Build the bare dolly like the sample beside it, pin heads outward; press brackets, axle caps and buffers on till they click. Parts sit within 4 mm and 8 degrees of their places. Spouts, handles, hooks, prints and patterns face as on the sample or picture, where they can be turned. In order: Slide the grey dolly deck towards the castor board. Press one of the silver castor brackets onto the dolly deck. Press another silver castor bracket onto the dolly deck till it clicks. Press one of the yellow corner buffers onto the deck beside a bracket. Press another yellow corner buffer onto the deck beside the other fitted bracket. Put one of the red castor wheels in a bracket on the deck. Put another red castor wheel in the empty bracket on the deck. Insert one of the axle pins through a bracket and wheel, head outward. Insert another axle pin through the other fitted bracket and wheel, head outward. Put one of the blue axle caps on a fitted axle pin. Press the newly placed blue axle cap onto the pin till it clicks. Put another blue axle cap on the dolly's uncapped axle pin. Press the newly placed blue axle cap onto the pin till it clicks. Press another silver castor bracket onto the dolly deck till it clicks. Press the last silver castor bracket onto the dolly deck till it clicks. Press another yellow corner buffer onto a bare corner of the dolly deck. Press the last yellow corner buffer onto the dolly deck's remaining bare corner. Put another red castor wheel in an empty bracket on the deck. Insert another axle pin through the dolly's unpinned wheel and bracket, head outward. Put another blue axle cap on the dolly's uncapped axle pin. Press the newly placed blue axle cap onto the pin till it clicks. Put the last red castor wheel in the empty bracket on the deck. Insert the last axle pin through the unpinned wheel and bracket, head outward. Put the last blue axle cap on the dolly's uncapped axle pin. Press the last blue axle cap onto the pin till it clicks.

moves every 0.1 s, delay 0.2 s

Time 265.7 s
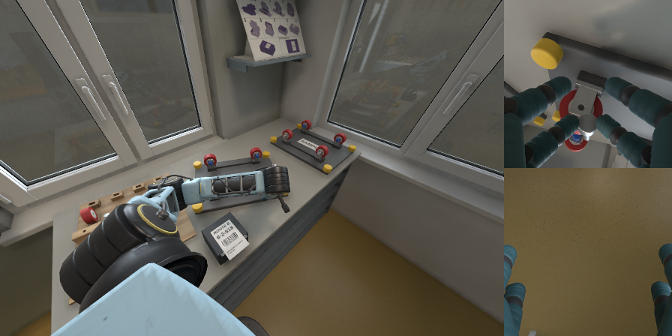C541 R580674188500600500557500582111t519434631i519566631m481566631r481434631e593561141 L519625355507581558408527473026t518521631i519479631m481485630r481515630e440594324 E544541

hold
hold
hold
hold
hold
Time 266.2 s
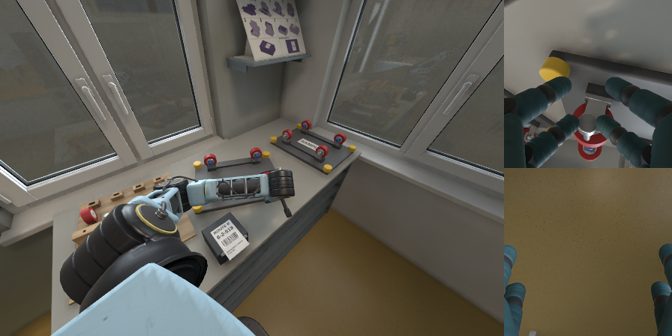C541 R580674188500600500557500582111t519434631i519566631m481566631r481434631e593561140 L521626354508582557406526477026t518521631i519479631m481485630r481515630e442595324 E544541

L498499499
hold
hold
L499499499
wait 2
L499503500
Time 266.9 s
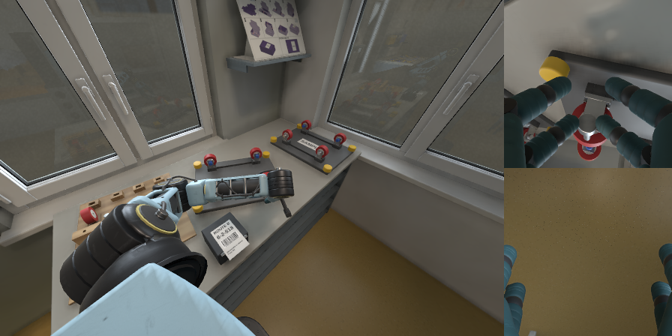C541 R580674188500600500557500582111t519434631i519566631m481566631r481434631e593561140 L521626354508582557406526477026t518521631i519479631m481485630r481515630e441594324 E544541

L499508501
L499514501
L499517502501500500500
L499515502
L499510503
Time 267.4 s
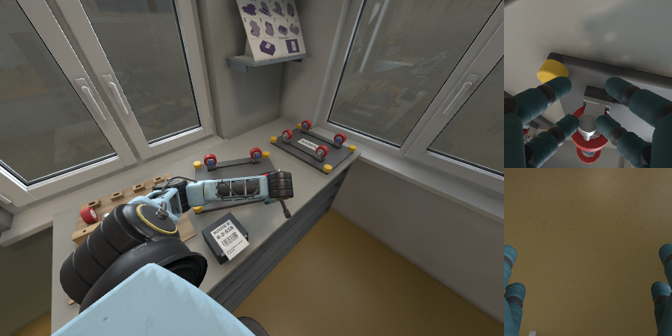C541 R580674188500600500557500582111t519434631i519566631m481566631r481434631e593561141 L521628354508582557406526477026t518521631i519479631m481485630r481515630e441595323 E544541

L498505504
L497502506
L497500508
L497500510
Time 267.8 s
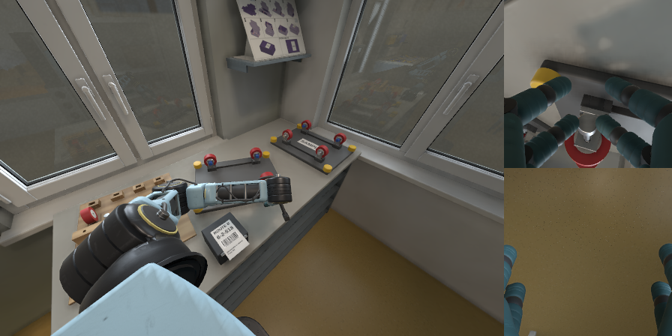C541 R580674188500600500557500582111t519434631i519566631m481566631r481434631e593561140 L521633355508581557406526477026t518521631i519479631m481485630r481515630e440596322 E544541

L496499514
L495499516
L494499518
L495499519
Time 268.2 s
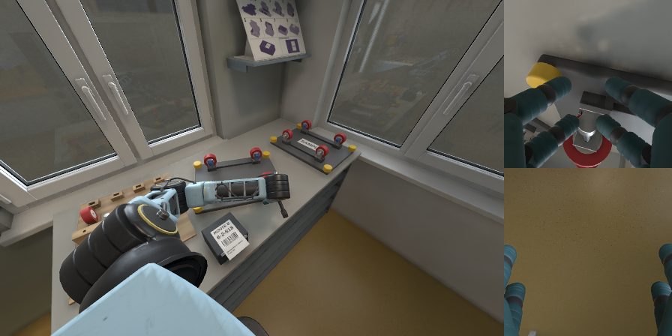C541 R580674188500600500557500582111t519434631i519566631m481566631r481434631e593561141 L520633359508581557406526477026t518521631i519479631m481485630r481515630e439595323 E544541

L495500518
L496500515
L496500511
L497500507
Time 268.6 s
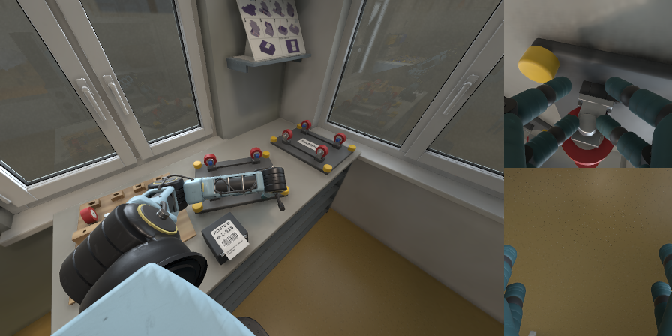C541 R580674188500600500557500582111t519434631i519566631m481566631r481434631e593561141 L518633366508581557406526477026t518521631i519479631m481485630r481515630e438593324 E544541

hold
hold
hold
L499500502
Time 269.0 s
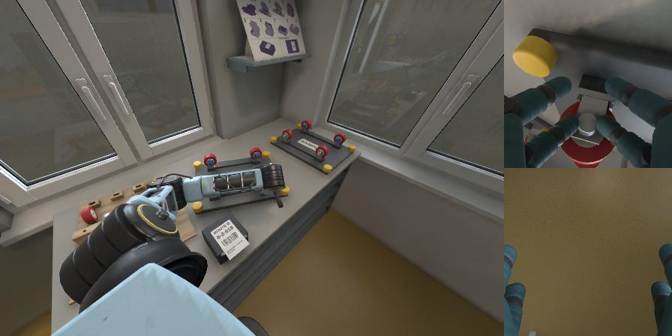C541 R580674189500600500557500582111t519434631i519566631m481566631r481434631e593561141 L518633368508581557406526477026t518521631i519479631m481485629r481515630e438593324 E544541

Le502509495
Le505520487
L499500502e508530479
Le511533475
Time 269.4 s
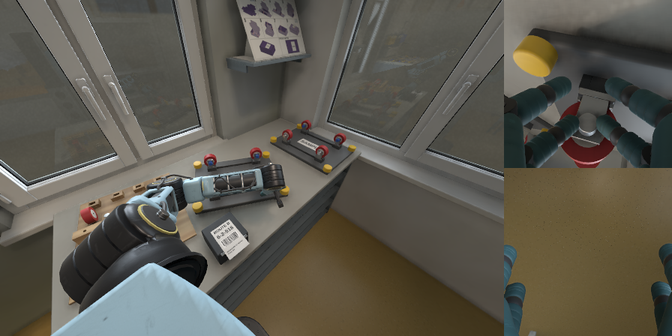C541 R580674189500600500557500582111t519434631i519566631m481566631r481434631e593561141 L518633368508581557406526477026t518521631i519479631m481485629r481515630e438593324 E544541

Lm500505498r500494498e511529477
L498501502m500501500r500499500
Lt500502500i500498500m500498500r500502500
L498500502t500503500m500497500r500503500
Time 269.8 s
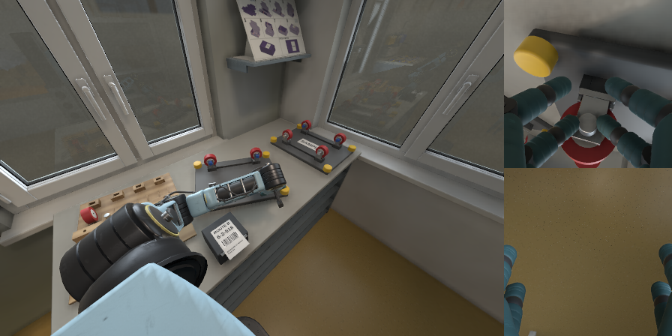C541 R580674189500600500557500582111t519434631i519566631m481566631r481434631e593561141 L518633368509582557406526477026t518521631i519479631m481485629r481515630e441603316 E544541

L499498501t500502500
L499492499
L499483500501499499500m500497500r500504500
L499472505501497498500i500499500m500496501r500505501
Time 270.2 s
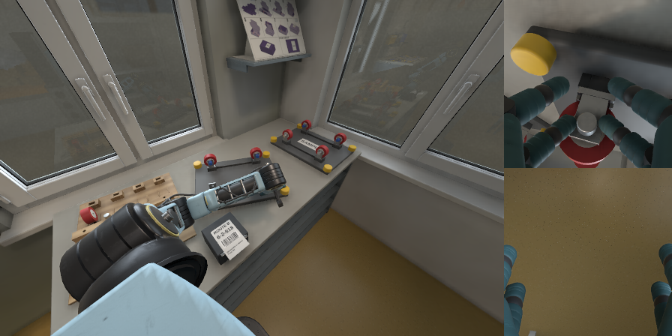C541 R580674188500600500557500582111t519434631i519566631m481566631r481434631e593561140 L518633369508581557406526477031t518524631i519477631m481482629r481518630e442605314 E544541

L495463514501492494500m500495501r500505501
L488458525502486488500m500496501
L475461533504480483500
L460472538505476479500
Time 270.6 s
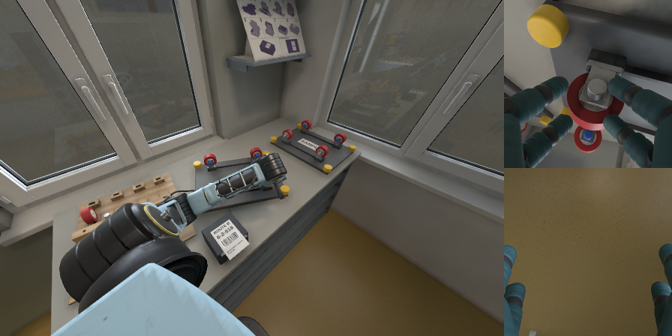C541 R580674188500600500557500582111t519434631i519566631m481566631r481434631e593561140 L517622372509580559409530472031t518524631i519476631m481478630r481522631e443604316 E544541

L446485538505474478500r500501500e472504483
L435497535505475478500e466508474
L429504530505478480500e465510467
L425507525504481482500
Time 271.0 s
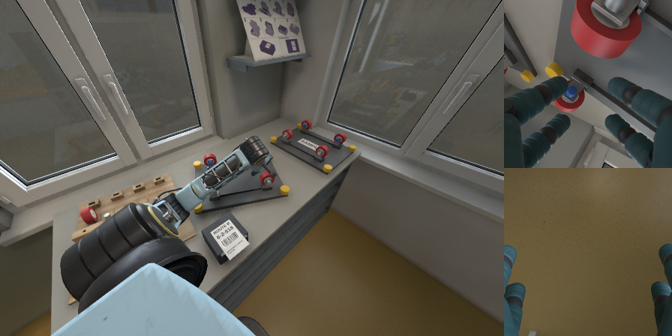C541 R580674188500600500557500582111t519434631i519566631m481566631r481434631e593561140 L503613385511575565431553450031t518524631i519476631m481476630r481524631e438603315 E544541

L423507519504483484500
L421507513503485485500
L420507505503486487500
L420506498503487488500
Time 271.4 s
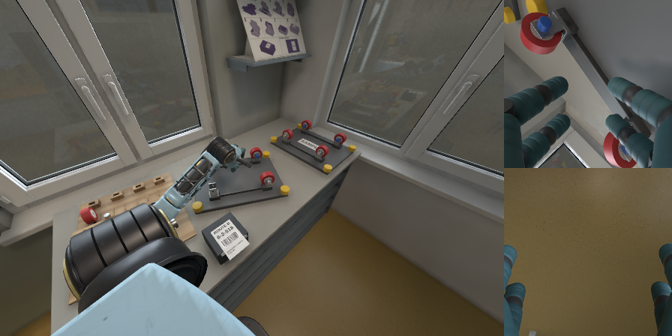C541 R580674188500600500557500582111t519434631i519566631m481566631r481434631e593561140 L477615394512570571458568440032t518524631i519476631m481476630r481524631e426606303 E544541

L420506491502488489500
L421506485502489489500
L422506478502490489500
L425506472502490489500
